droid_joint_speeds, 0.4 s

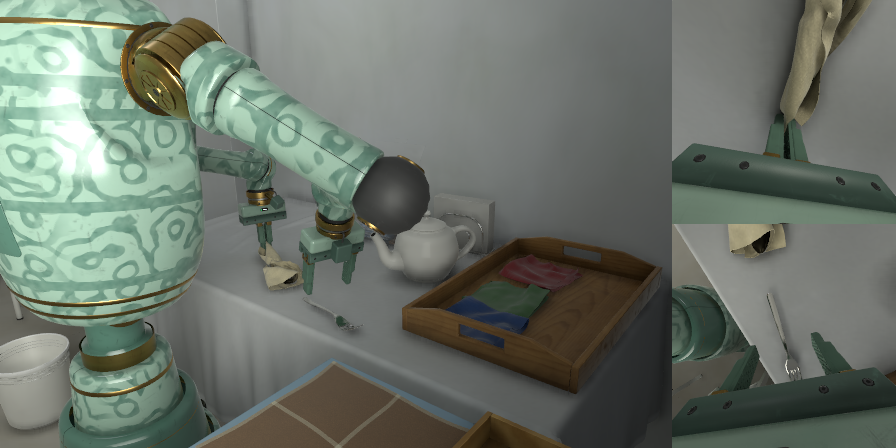R joints 34 60 -63 126 76 -79 9, 329 -207 69, 8 27 -96, 96 -29 0, 73. L joints 54 29 -74 84 85 -94 -33, 462 146 17, -2 -5 -100, -92 40 -1, 4. Torso joints 346. Base. Camera -332 -884 495, 68 66 -31, 69 -72 -5

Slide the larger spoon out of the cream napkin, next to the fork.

[0.17, -0.46, -0.11, -0.10, -0.01, -0.39, 0.48, 0.26, 0.00, 0.00, 0.00, 0.00, 0.00, 0.00, 0.00, 0.96, 0.000, 0.000, 0.000, 0.000]
